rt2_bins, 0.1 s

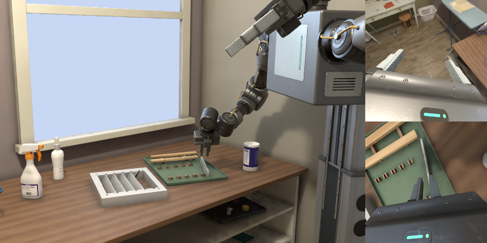R 268 -518 90, -4 -48 -88, -99 11 -1, 16. L 474 496 610, 79 7 -61, -9 -97 -23, 110. Base. Camera 742 1265 630, -20 -96 -21, -98 20 1

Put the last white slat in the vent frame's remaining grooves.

0 127 125 122 128 128 128 218 128 128 128 128 128 128 0 128 128 128
